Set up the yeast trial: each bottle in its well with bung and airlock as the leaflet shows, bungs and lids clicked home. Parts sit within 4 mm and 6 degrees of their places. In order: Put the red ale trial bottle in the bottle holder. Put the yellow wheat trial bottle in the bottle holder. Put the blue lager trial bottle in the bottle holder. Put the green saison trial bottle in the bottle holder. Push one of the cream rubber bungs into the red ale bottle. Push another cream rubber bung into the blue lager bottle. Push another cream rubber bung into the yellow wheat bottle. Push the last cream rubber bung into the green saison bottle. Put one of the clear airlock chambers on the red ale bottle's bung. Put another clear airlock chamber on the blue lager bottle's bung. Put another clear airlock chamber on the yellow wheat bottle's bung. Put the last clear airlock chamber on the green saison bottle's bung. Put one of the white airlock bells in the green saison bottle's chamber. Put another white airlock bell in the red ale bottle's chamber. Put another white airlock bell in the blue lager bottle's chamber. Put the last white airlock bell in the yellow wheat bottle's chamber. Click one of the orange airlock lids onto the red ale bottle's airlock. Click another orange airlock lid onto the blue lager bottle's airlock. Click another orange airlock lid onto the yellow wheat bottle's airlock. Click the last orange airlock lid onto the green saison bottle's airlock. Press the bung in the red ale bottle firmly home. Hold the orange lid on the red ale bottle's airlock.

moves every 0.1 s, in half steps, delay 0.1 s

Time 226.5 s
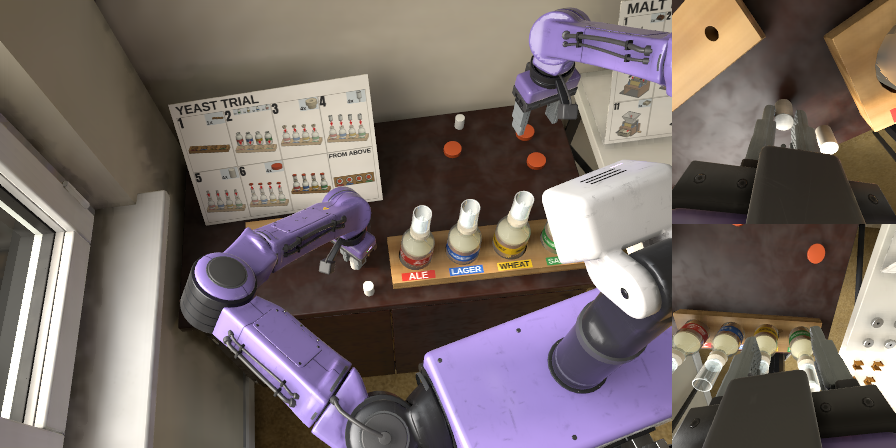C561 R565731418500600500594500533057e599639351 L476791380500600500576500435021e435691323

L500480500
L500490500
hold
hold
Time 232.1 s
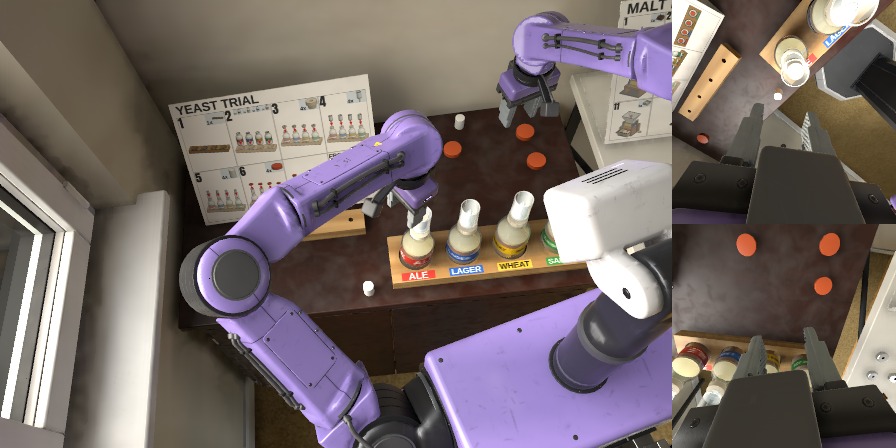C561 R559742432497600507592500539044e594647363 L500732374496600502561504421044e445660314

R455580590519486510500 L417574455496486498500e439542446
R457580591519486510500 L443604470496486498500e455548475
R458580593519486510500 L470626483497486500500e472550508
R458580593519486510500 L489634493499486498500
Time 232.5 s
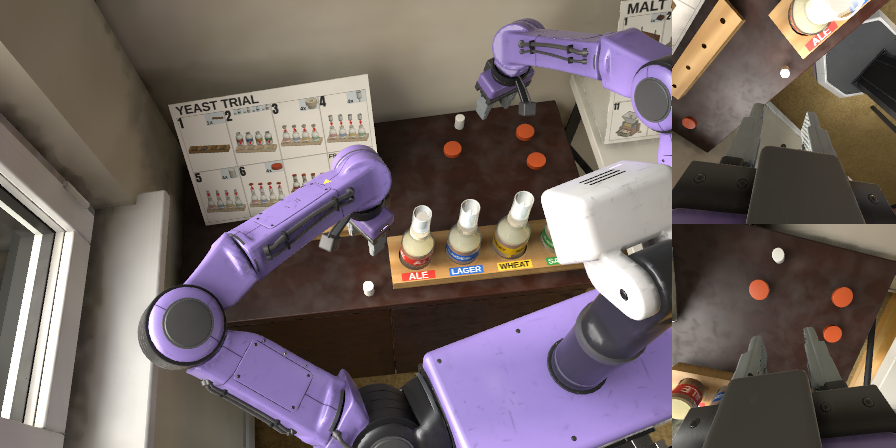C561 R550756450490598518588500548044e588664377 L483745365498600501568502427044e432669304

R457580591516488510500 L497636497499486498500
R458580587516488510500 L500634497500488497500
R467582570512492508500 L500626500500490497500e497552539
R477584548511494507500 L500616500502492499500
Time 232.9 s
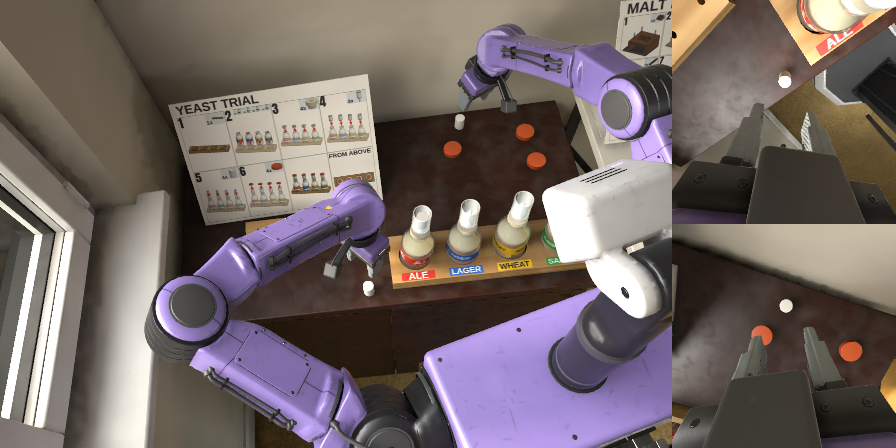C561 R543768465484596524584500554044e586679384 L482765364499600499573500432044e431675309

R487570524 L500590500
R495552509 L502562499
R500530503 L502534499502500499500
hold
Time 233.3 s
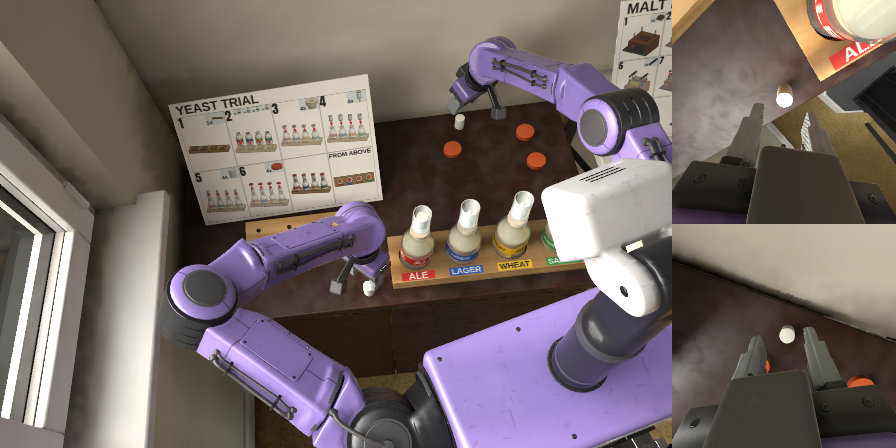C561 R540779471481594528583500556044e584693387 L482781365500600500576500435044e432682315

hold
L500510500
hold
L500512500
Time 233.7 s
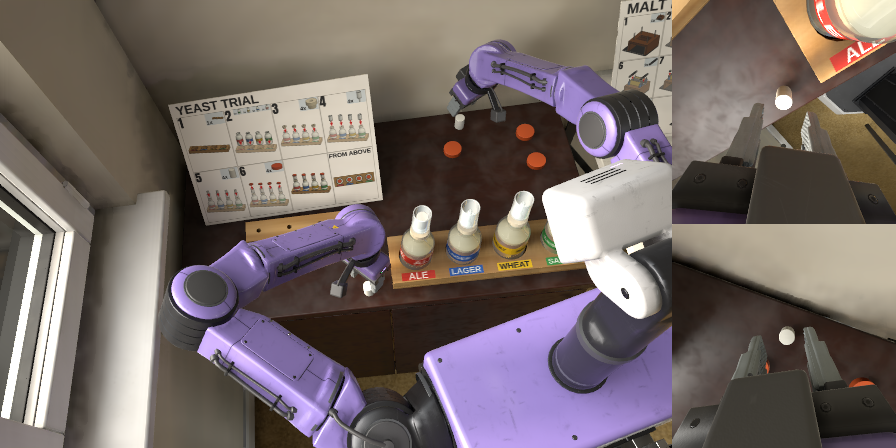C561 R540780471481594528583500556044e584694387 L482782364500600500576500435044e431683316

L500520500
L500532500
L501550502
L501562502e504532520
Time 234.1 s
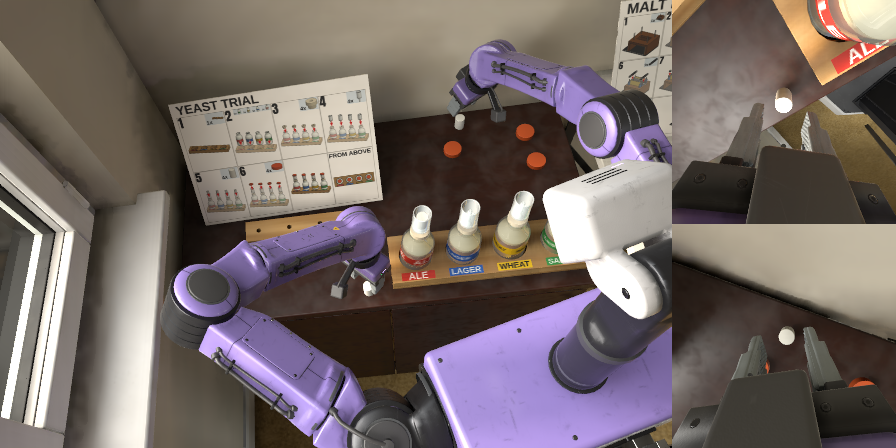C561 R540780471481594528583500556044e584694387 L482785364500600500576500435044e432684316

L501558502
L500544500
L500526500
hold
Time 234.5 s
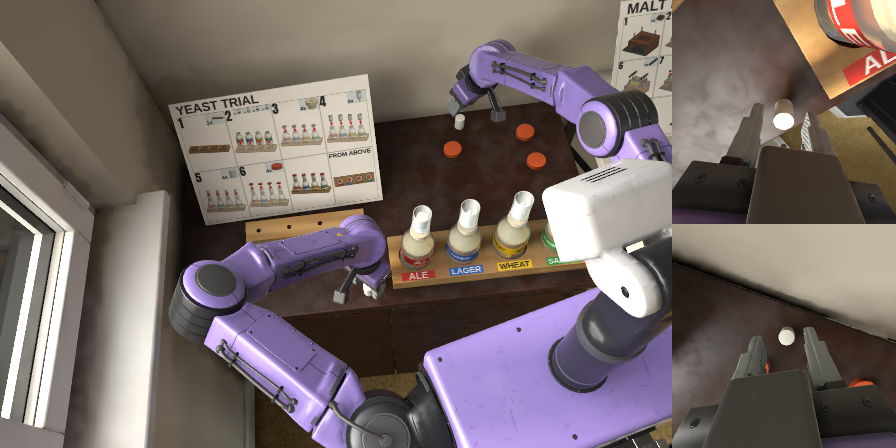C561 R540780471481594528583500556044e584694387 L483793365500600500576500435044e432689320

hold
hold
L500510500500500500460
L500510500500500500460
L500510500500500500474
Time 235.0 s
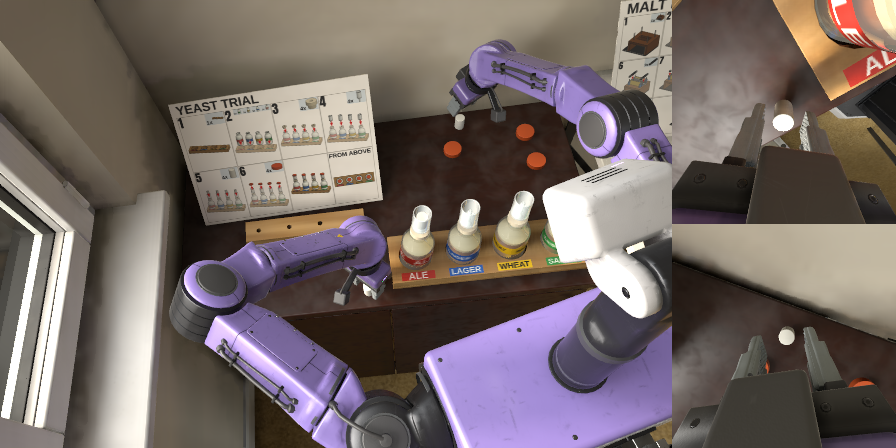C561 R540780471481594528583500556044e584694387 L483793365500600500576500435026e433689320

hold
L500504500
L500492500
L500482500
L500478500
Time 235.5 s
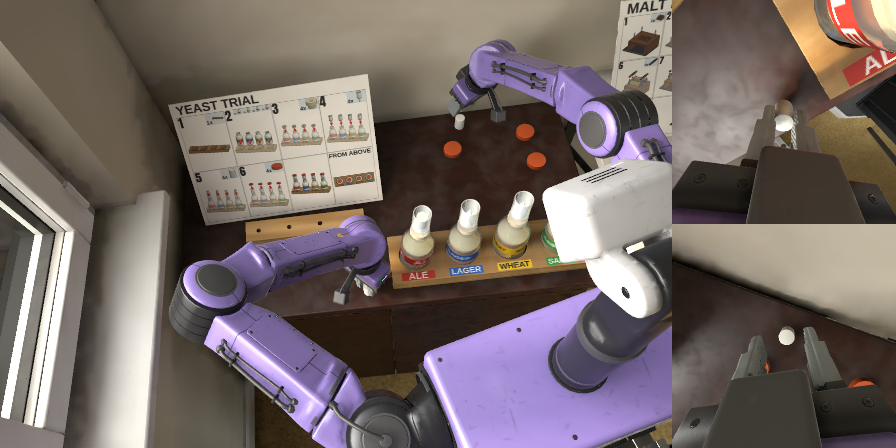C561 R540780471481594528583500556044e584694387 L483791365500600500576500435022e432687319

L502484499
L500494500
hold
hold
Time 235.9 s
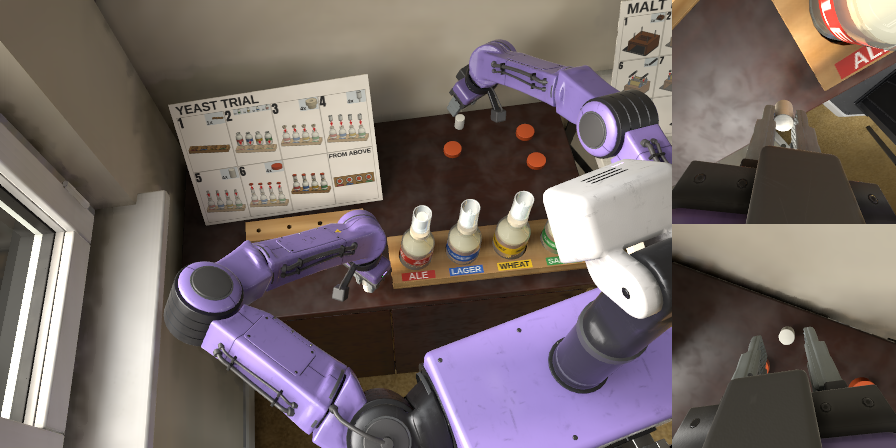C561 R540780471481594528583500556044e584694387 L483787365500600500576500435022e432685318

hold
L508504494
L520494486
L539478475500504500500e507480499
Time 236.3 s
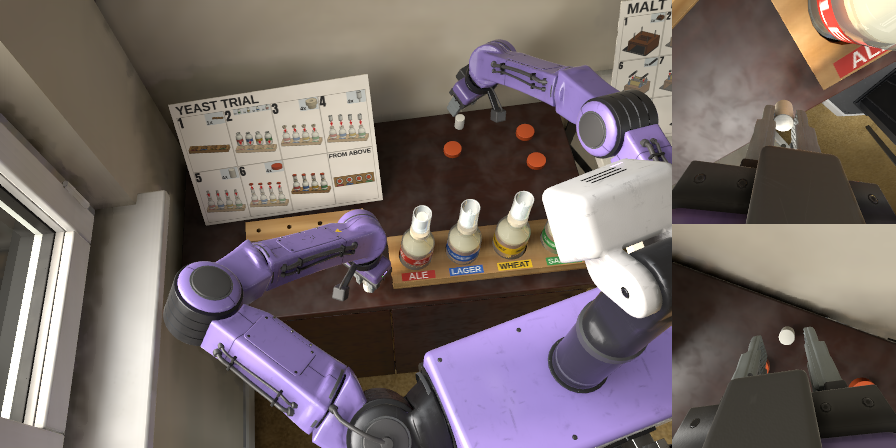C561 R540780471481594528583500556044e584694387 L483787364500600500576500435022e432685318

L557464465500506500500e513472503
L572450455500508500500e519462505
L580444449498508501500e526452509
L584440448498510501500e533448511
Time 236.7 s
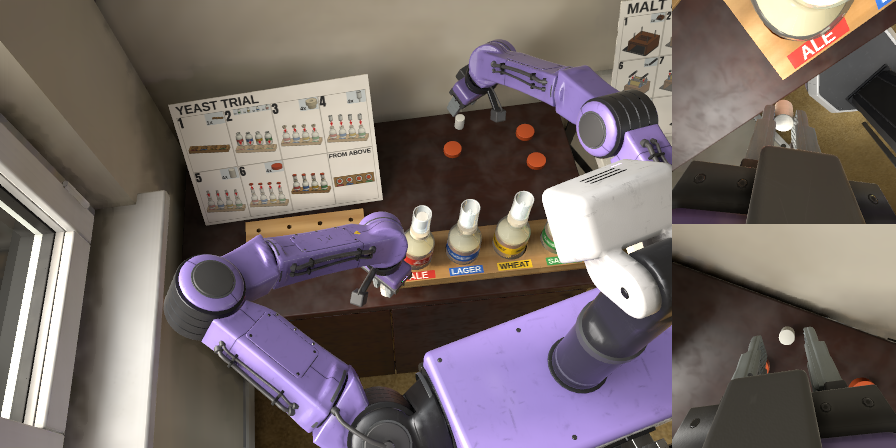C561 R540780471481594528583500556044e584694387 L494778358500600501573500432022e434680318

L587438451498510501500e541444515
L586432462499510498500e546446514
L586426478499510498500e548448514
L581422503499510498500e548456514
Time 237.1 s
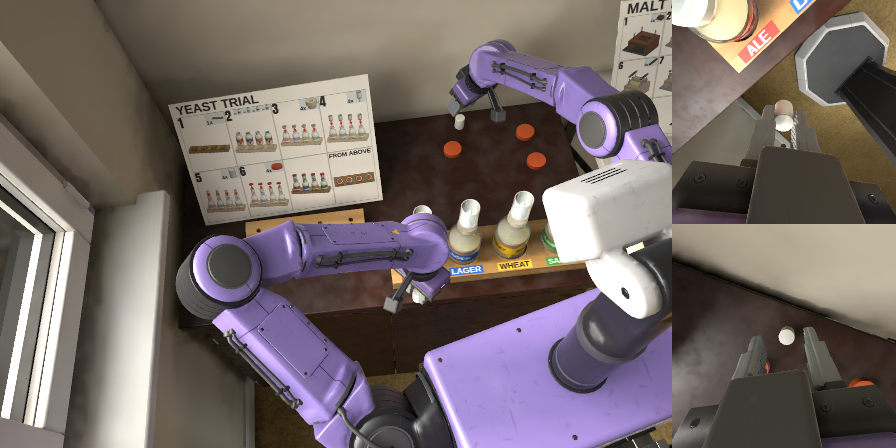C561 R540780471481594528583500556044e584694387 L510764349499600501569501428022e442670321

L576422525499510498500e550462516
L565422550499510498500e548472517
L555426569499510498500e546480521
L547430584499510498500e543490524
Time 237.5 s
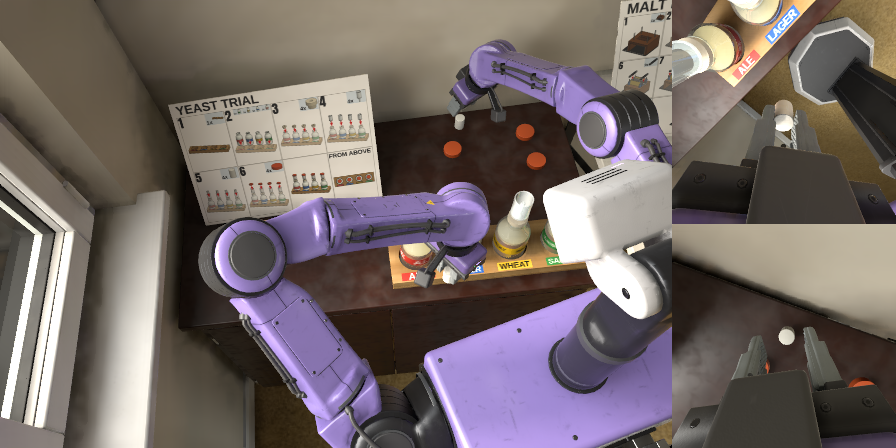C561 R540780471481594528583500556044e584694387 L523747354499600500564500423022e451662323

L539436593500510500500e544494528
L534438597502510499500e546498530
L530444595502508499500e549500530
L528468583502508499500e546508530
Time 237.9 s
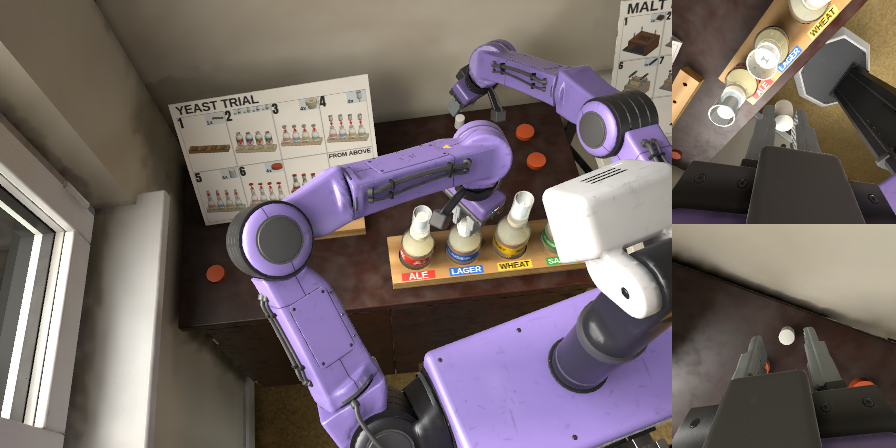C561 R540780471481594528583500556044e584694387 L530733371500600499559500419022e460661328

L523496567e540516532
L515522542
L505534519
L500532503
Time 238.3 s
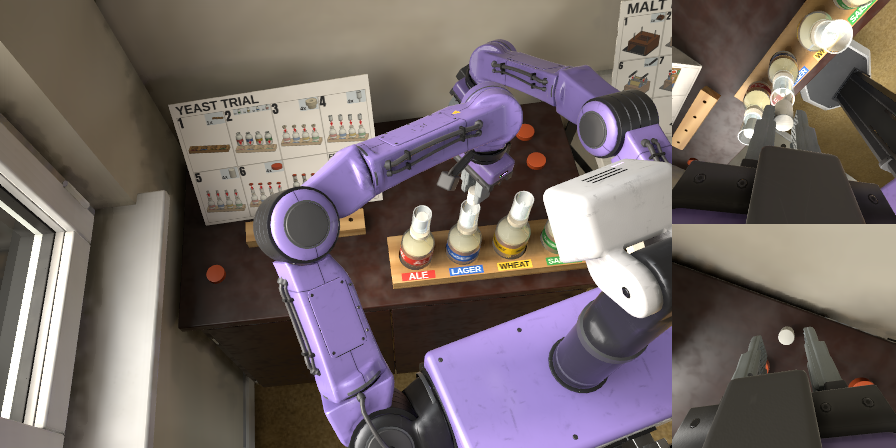C561 R540781471481594528583500556044e584694387 L534732383500600499557500418022e467663334

R499508498
hold
hold
hold
L499520498
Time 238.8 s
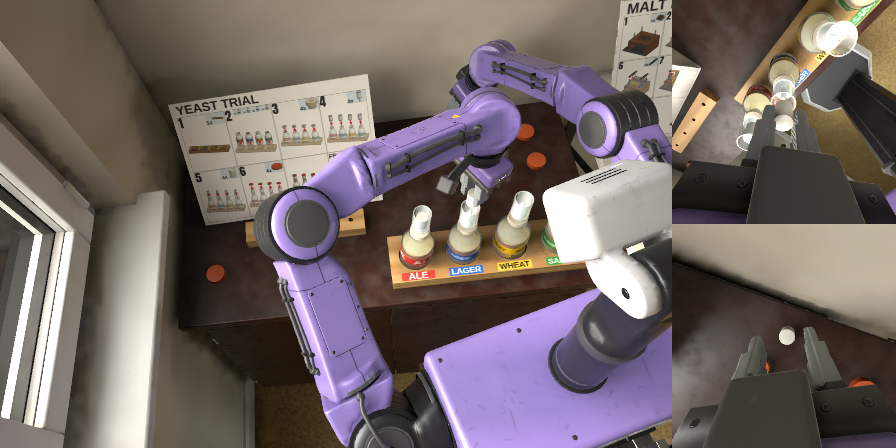C561 R540780471481594528583500556044e584694387 L534733383500600500557500418022e467664334

L496530498
L496536498
L497536500
L500536500
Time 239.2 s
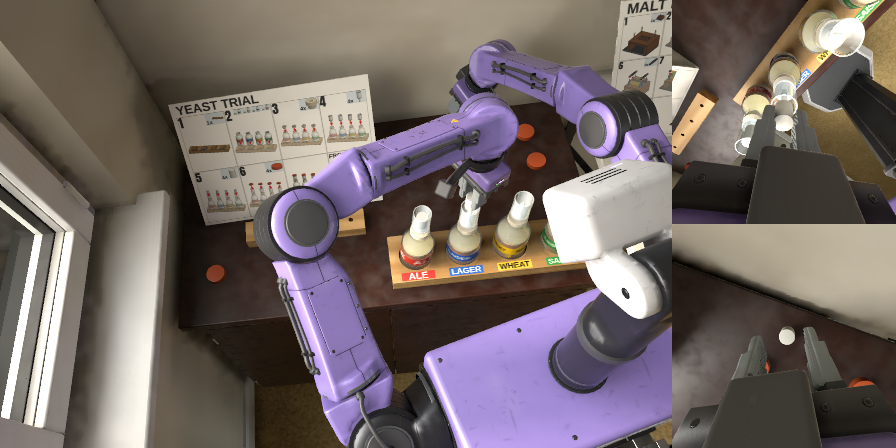C561 R540780471481594528583500556044e584694387 L533737383500600500557500418022e467665335

L500536500
L500536500
L500534500
hold
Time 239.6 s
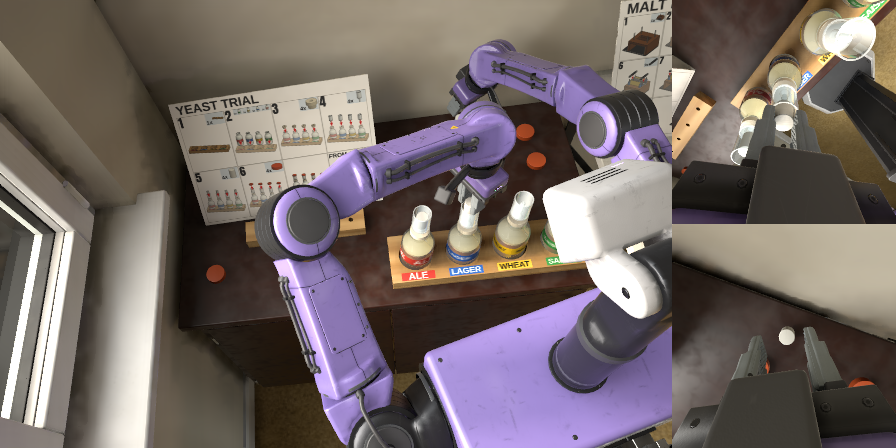C561 R540780471481594528583500556044e584694387 L533742383500600500557500418022e467666336

L502516499
hold
hold
hold
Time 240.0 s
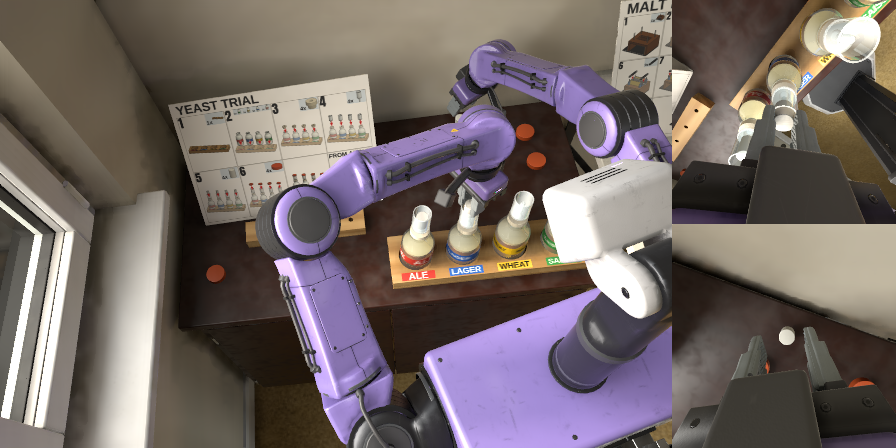C561 R540780471481594528583500556044e584694387 L533743383500600500557500418022e467667336

L500510500500502500519
hold
L500510500500500500500
Le496506501
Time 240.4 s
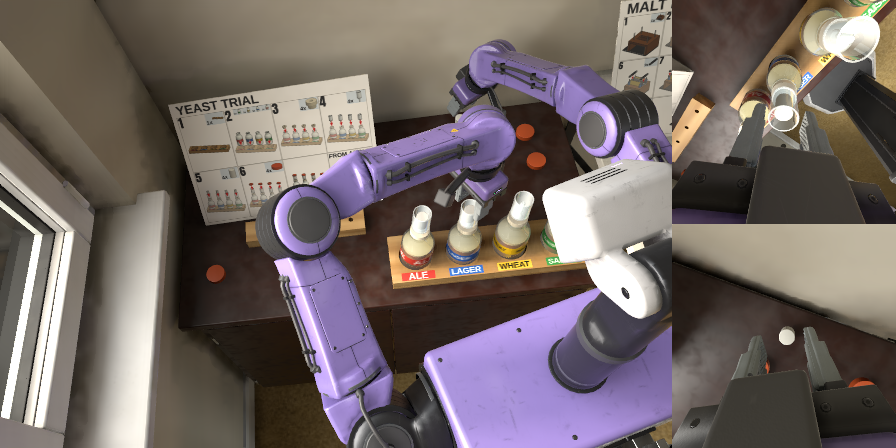C561 R540780471481594528583500556044e584694387 L533743383500600500556500417041e467667337

hold
hold
hold
R500520500 L500496500
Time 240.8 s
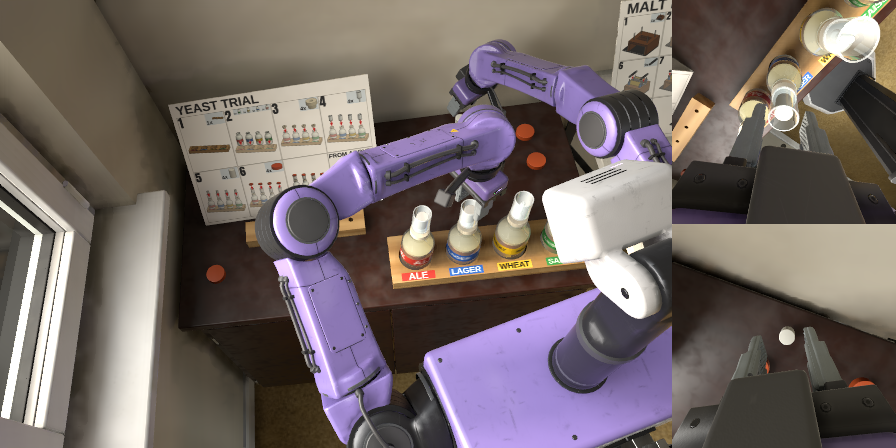C561 R540780471481594528583500556044e584694387 L533743383500600500556500417041e466668337

R498534501 L496482501500498500524
R498554501 L478466511502486499500
R500566503 L454464523502472499500
R500562503 L424486537502458499500
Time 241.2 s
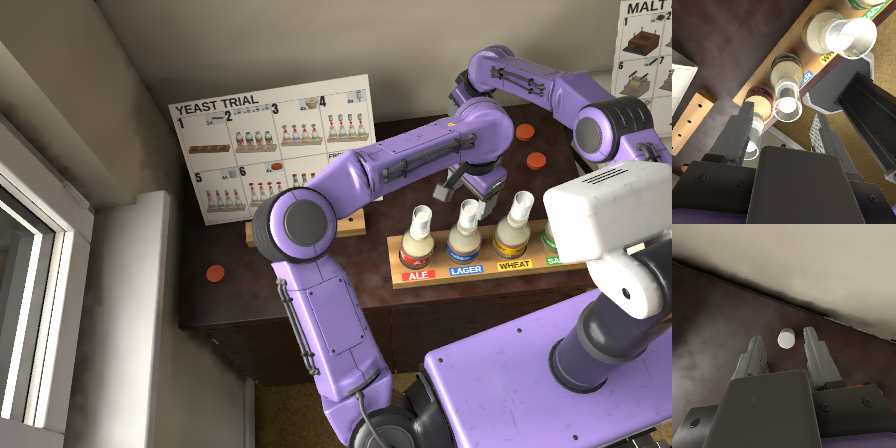C561 R540786471481594528583500556044e583698388 L531737384500600501561500420065e466666335

R498548501 L405516546502450499500e456506482
R498530501 L392538552503446497500
R500518500500500500460 L389546551503444497500
R500510500500500500460 L388546553503442497500
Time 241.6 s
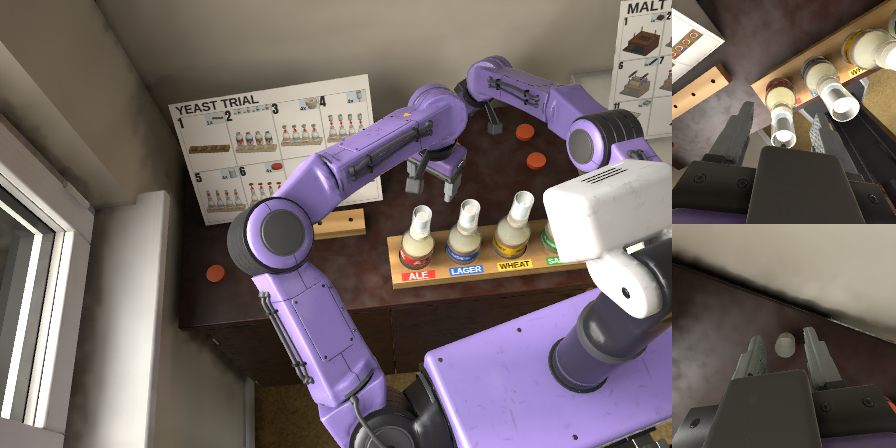C561 R540792472481594528583500556044e582705388 L514738392501600502582500443065e459665331

R502508499500500500465 L389544551504440499500e469518492
L389544549504438499500e471520493
R500510500 L387544546506436500500e474518493
L384546540506434500500e475516492
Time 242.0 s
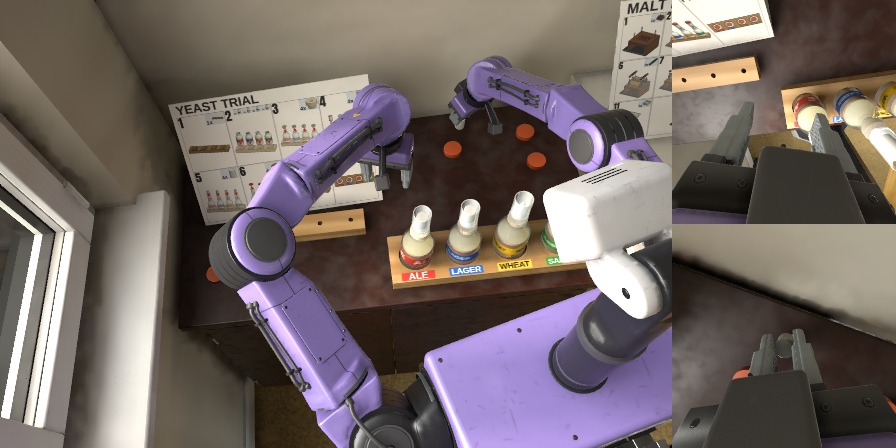C561 R540792472481594528583500556021e583705388 L490746403501600505599500485065e451669329

L382548531506434500500e475516489
L380548519506434500500e476512487
R500506500 L378546511504434502500e474512485
R500496500 L379546499505434503500e472510482
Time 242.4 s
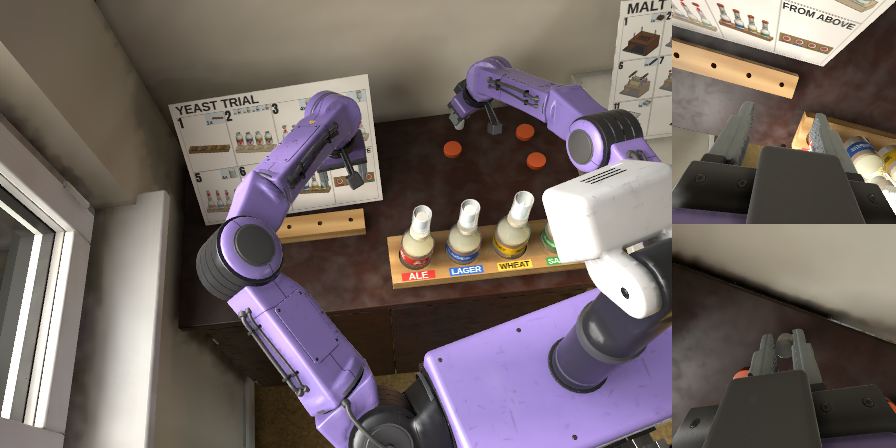C561 R540792472481594528583500556021e582705388 L468753407498600508596500527065e446672327

R500486500 L379548489505432503500e472510479
R500480500 L381548480505434503500e472508476
R502480499 L382546471505434503500e474506475
R502488499 L384546462503436503500e473504471
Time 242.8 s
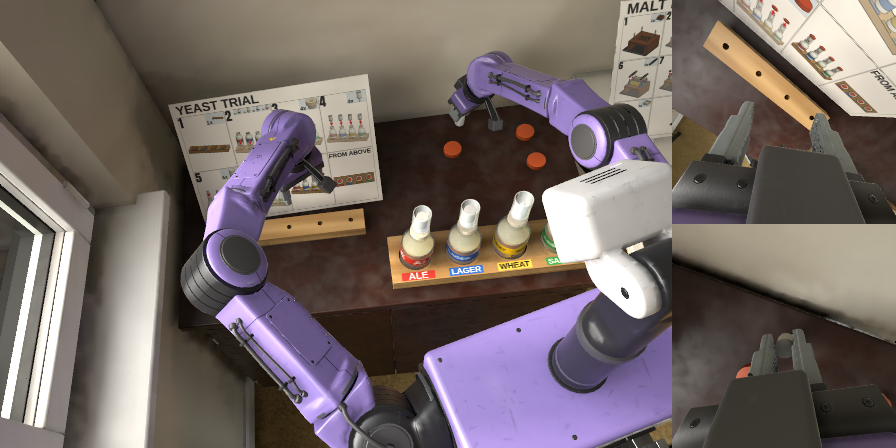C561 R540788472481594528583500556021e583702388 L448759405493599509579500561065e442674324

L385546453503436503500e473504471
L388546448503438503500e474504469
L391544442504438505500e474504469
L392544439501440504500e476508471
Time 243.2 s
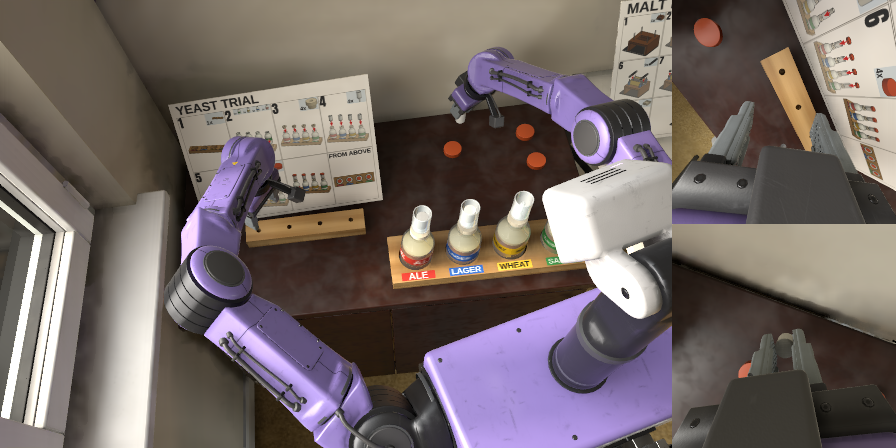C561 R540786472481594528583500556021e583700388 L427766396489599507548500588065e437675318

L393542438501442504500e477512475
L393544438501446504500e479516481
L396546441501448504500e480520483
L411558450498456504500e485528492
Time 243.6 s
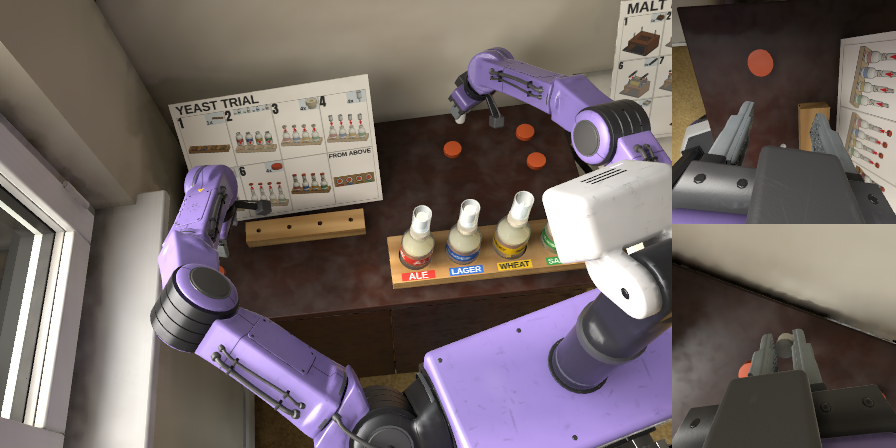C561 R540786472481594528583500556021e583700388 L407773385484599502513500599065e433677313

L431568461500466503500
L461566478500482503500
L484552490
L499532498
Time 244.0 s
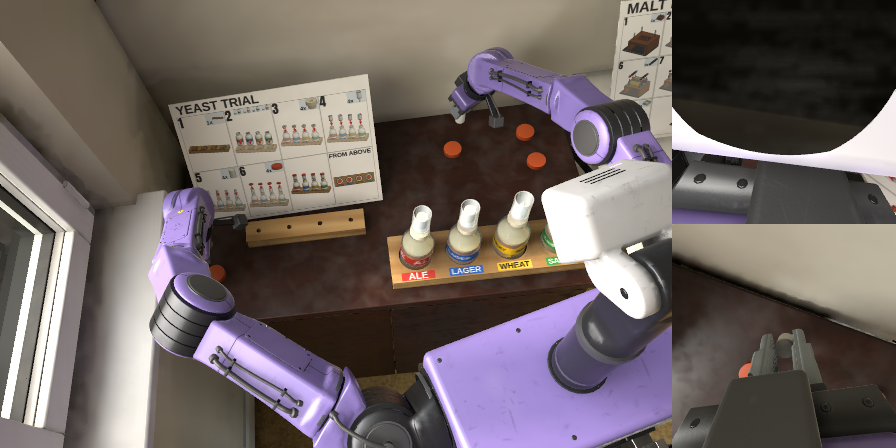C561 R540786472481594528583500556021e583700388 L395783378483599499493500600065e430683313

hold
L501510502500500500500
L500510500
hold
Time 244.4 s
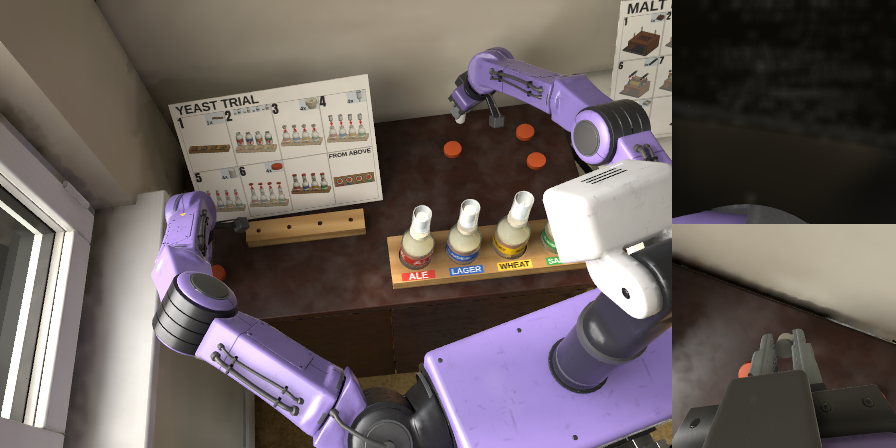C561 R540786472481594528583500556021e583700388 L395784378483598499493500600065e430684314

R499508498500498500500
R501502489500494500500
R503492476500486500500
R510474453500472500500
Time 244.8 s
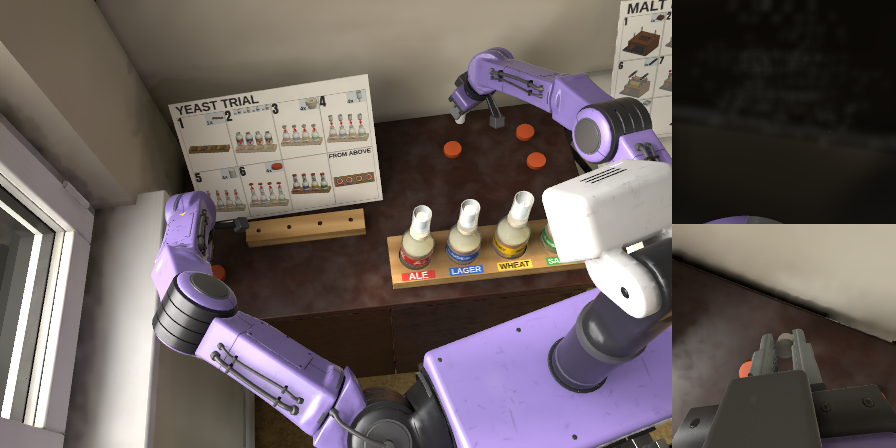C561 R540785470480594528581500559021e584696388 L395785378483598499493500600065e430684314

R515458430500458500500
R516444411498444501500
R517440402497436500500
R516440401497432500500
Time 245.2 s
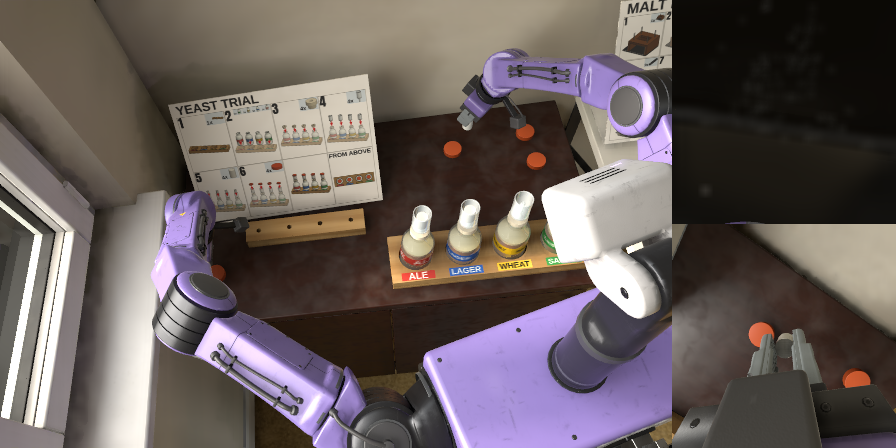C561 R543774455472594521558499581021e595677386 L395784378483598499493500600065e430684314

R515442403497430500500
R515444406498430501500
R517444408500430500500
R518446409499430498500
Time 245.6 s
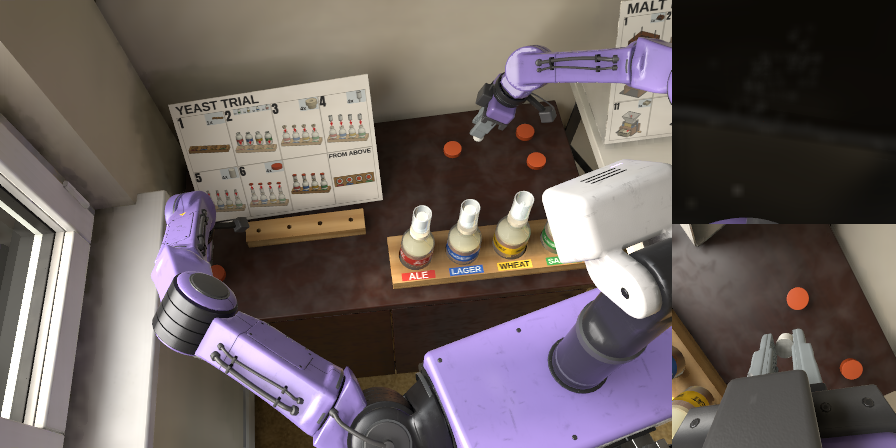C561 R546762438466594507518499598021e610666381 L395785378483598499493500600065e430684314

R518446409499430498500
R519448411497430500500
R519448411497432500500
R521446410497432500500
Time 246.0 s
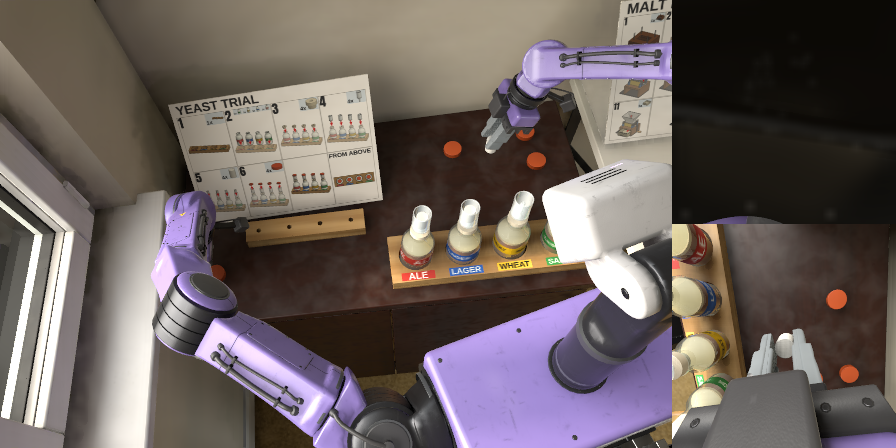C561 R548752423466594494479499598021e620662377 L395784378483598499493500600065e430684314

R522446408499430498500
R524444407499430498500
R524442404499430498500
R524438401499432498500
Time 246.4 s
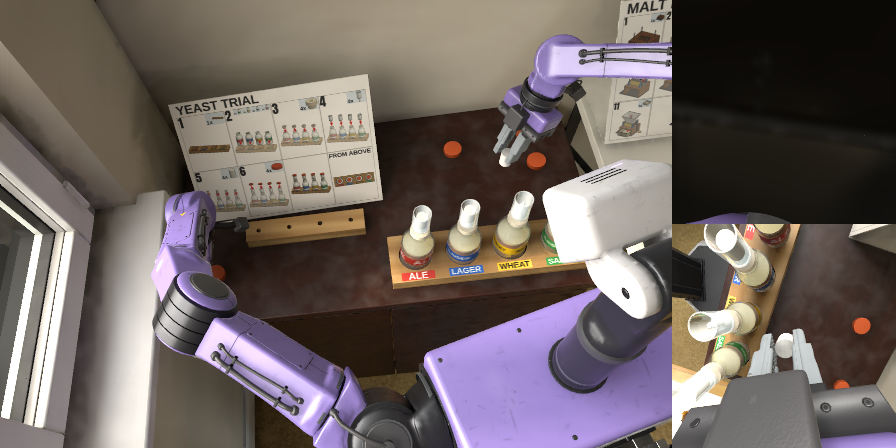C561 R552740406472594480440499580021e629658371 L395784378483598499493500600065e430684314

R526440400497434500500e538492471
R524460407497442500500e533498477
R521488422497454500500e527502485
R514516452499472498500e513504497
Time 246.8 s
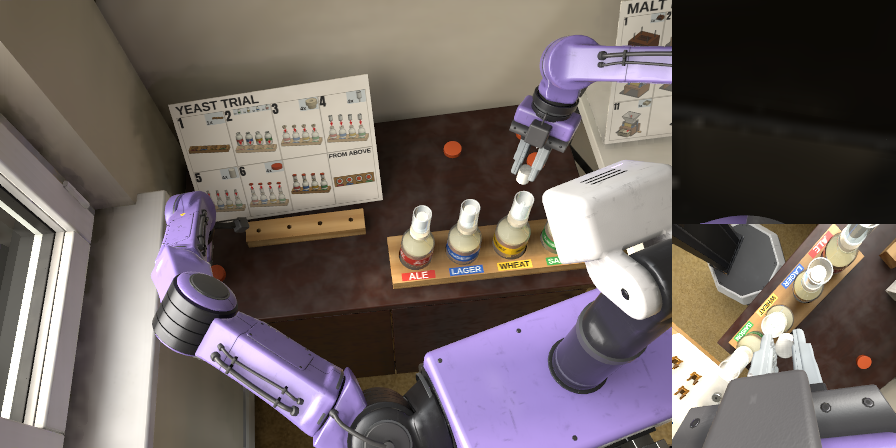C561 R557729388482594471414499550021e637656365 L395784378483598499493500600065e430684314

R506532479
R502530496
hold
R500512500
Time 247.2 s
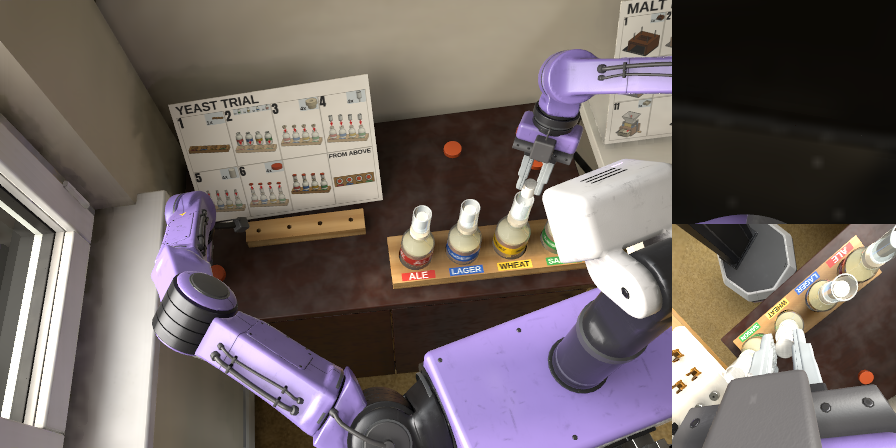C561 R558732384485594469410500543021e638657366 L395785378483598499493500600065e430684314

hold
hold
R500520500
R499530498
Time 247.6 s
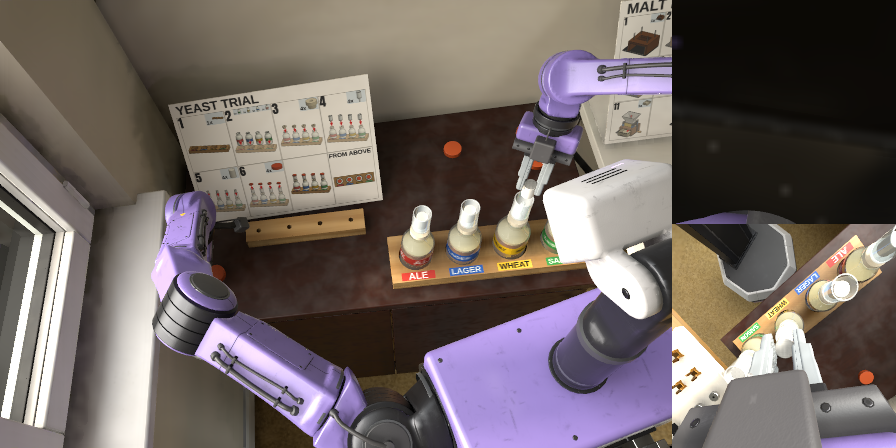C561 R558732384485594469410500543021e638657366 L395784378483598499493500600065e430684314

R500536497
R500536497
R499536498
R500538500
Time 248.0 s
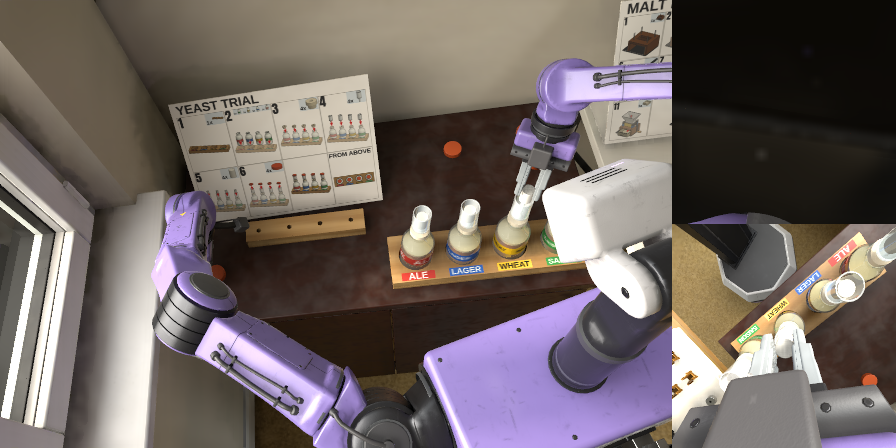C561 R558736384485594469410500543021e638658367 L395784378483598499493500600065e430684314

R500536500
R500532500
R500524500
hold
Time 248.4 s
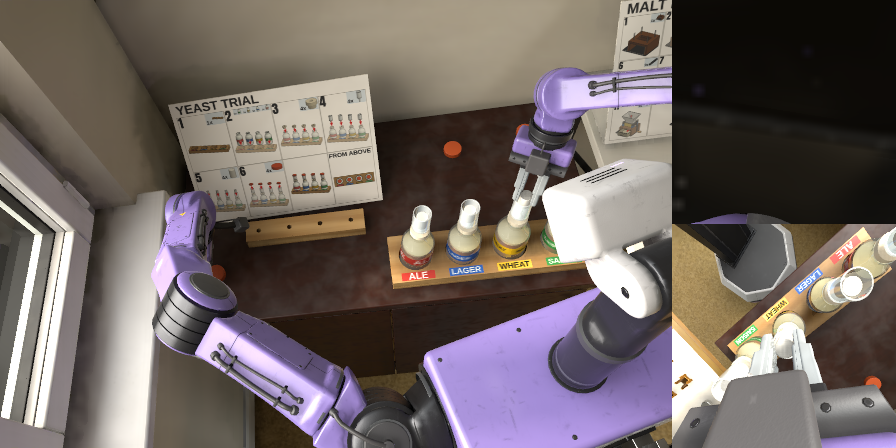C561 R557741384485594469410500543021e637660369 L395784378483598499493500600065e430684314

hold
hold
R500510500499500498519
hold
hold
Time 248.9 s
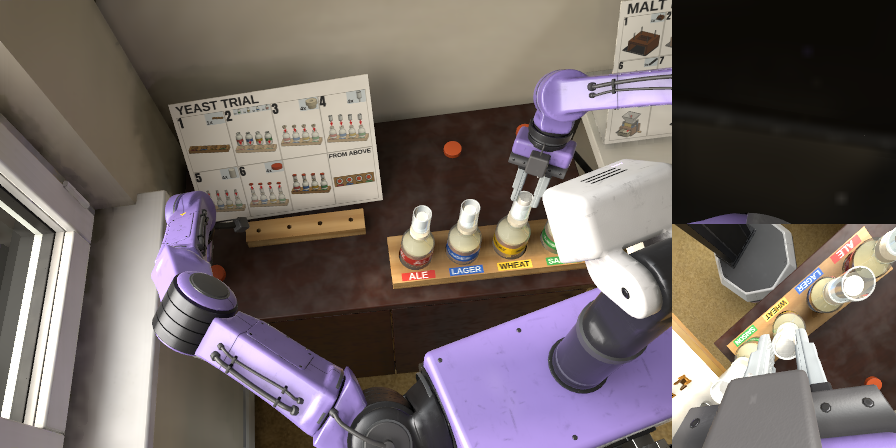C561 R558742384485594469410500543040e636660369 L395784378483598499493500600065e430684314

hold
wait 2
R502498499 L502522499
R501486504501502502500 L500538497
R502472522503514500500 L500562494
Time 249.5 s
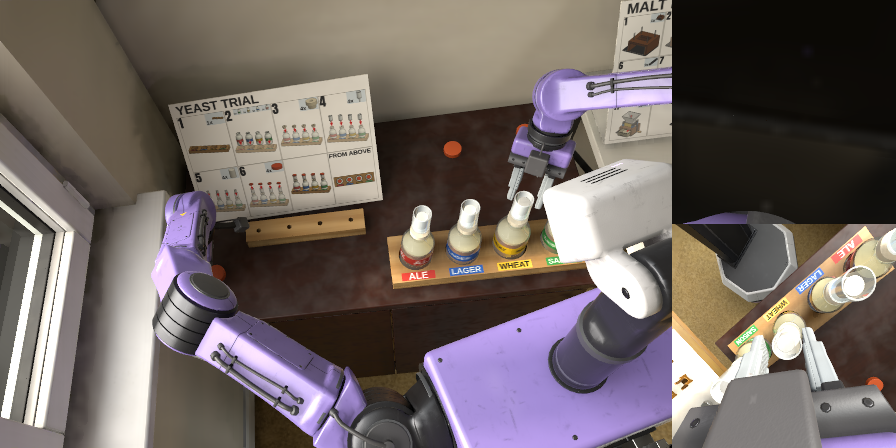C561 R558741384486594469410501543040e636660369 L396785378483598499493500600065e430684314

R503474544503528497524 L500576494500498500500
R505502574503542497500 L502570496
R506538594505550496500 L502554499e501528510
R509564607505556496500 L501532502e498516501
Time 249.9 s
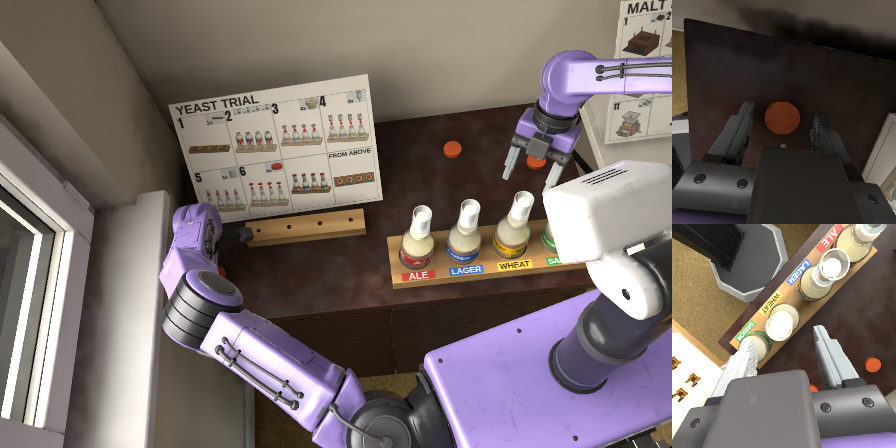C561 R558736393481595474420500559064e636658368 L396796377483599498492500600065e431691318

R509572607506560495500 L500518500501500502460
R504574607505564493500 L499512498500500500460
R494574605505564493500 L499510498500500500460
R481574602505564493500 L500510500500500500490
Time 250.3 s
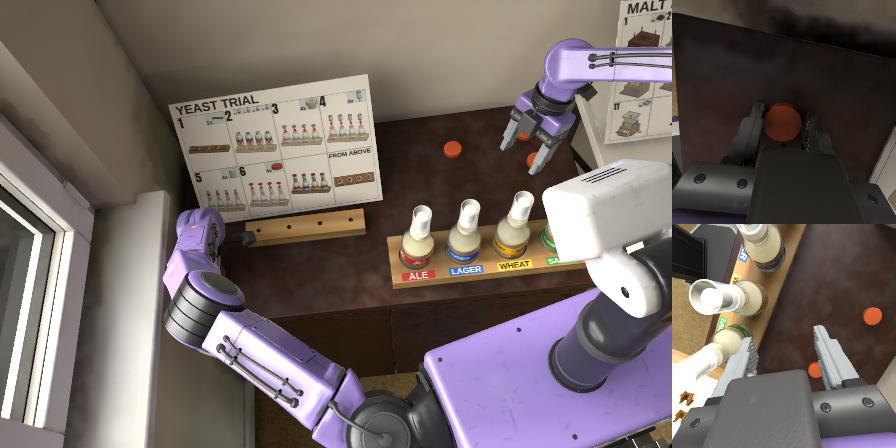C561 R559747413476596484448501585064e629661373 L396798377483598499492500600041e430692318

R470574598505564493500 L500510500500500500490
R458574593505566493500 L500510500500500500490
R450574589505564493500
R439574583502564493500
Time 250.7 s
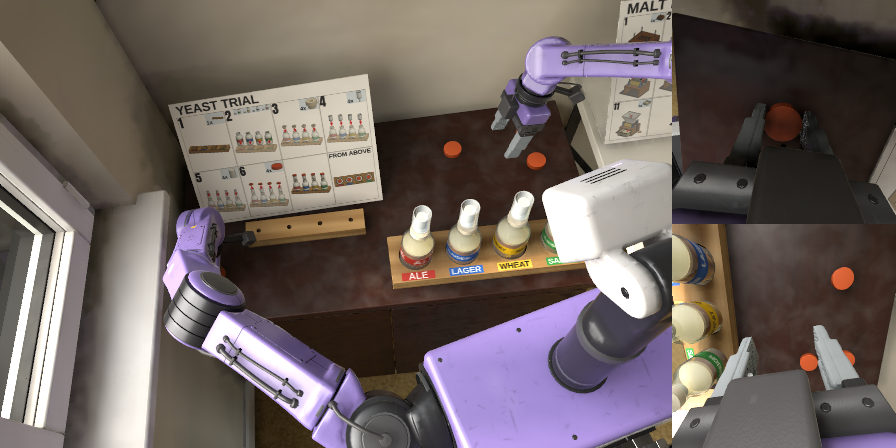C561 R554759431477597496486501599064e613666381 L396798377482598499492500600040e431692318

R432574581502562493500 L500508500
R427574577502560493500 L500498500
R427574572502556496500 L500488500
R440578556502546496500 L502480499
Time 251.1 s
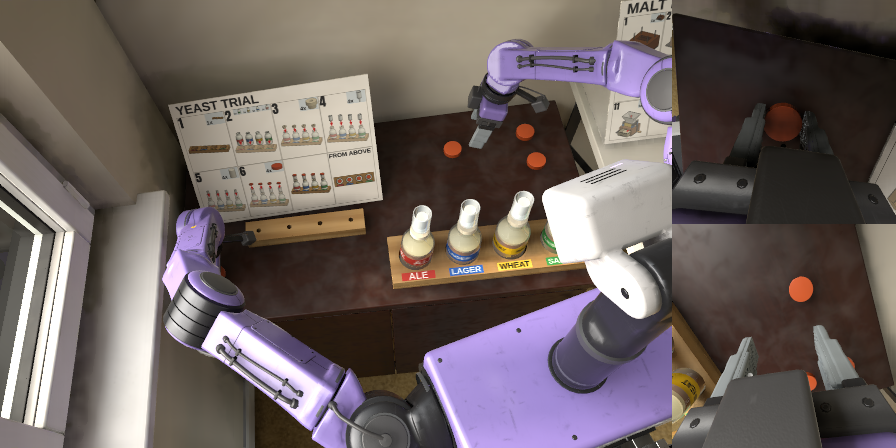C561 R541771446482598504525501597064e592678386 L396797377482598499492500600040e430691317

R457582539502532499500 L502478499
R477572519502518499500 L502488499
R491556508
R497534503 L500508500
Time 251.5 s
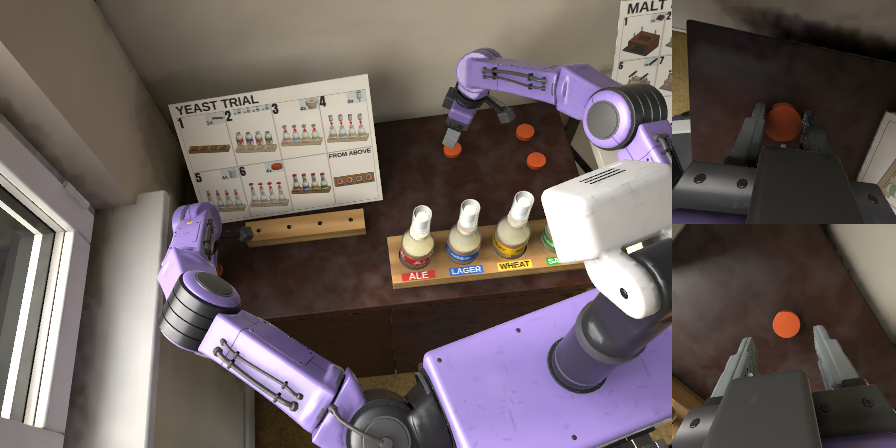C561 R534783453485599507543501590064e584691387 L396792377483598499492500600040e430688316

hold
hold
hold
R502510499 L513502500
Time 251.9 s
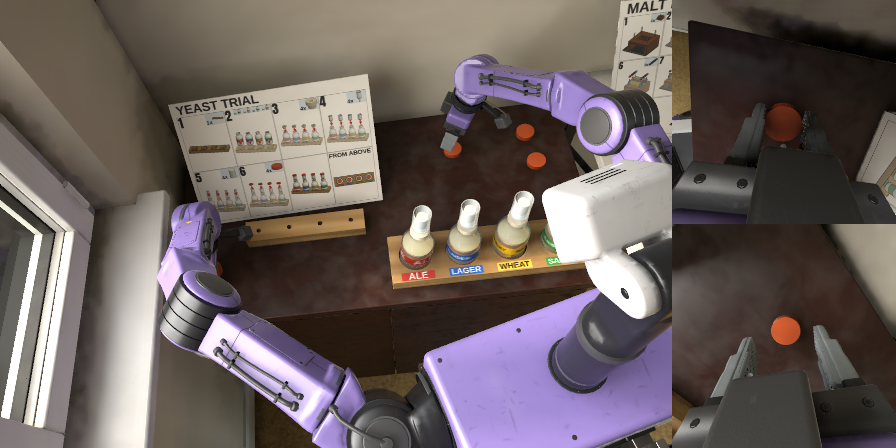C561 R534785453485599508544500590064e584692387 L396792377483598499492500600040e430688316

L528494500
L555478501e508460494
L579466501e515446493
L599452503e523432494
